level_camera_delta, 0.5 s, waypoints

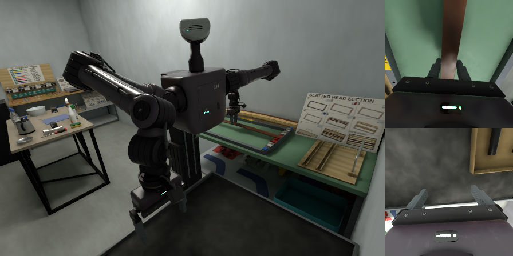R -106 399 341, 0 100 0, -73 0 -69, 110. L 271 581 1366, 0 100 0, -73 0 -69, 39. Base. Camera 1441, -4 40 91, 100 9 0

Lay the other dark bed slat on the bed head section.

R500500500500500500500 L501490501500500500509 B500500500
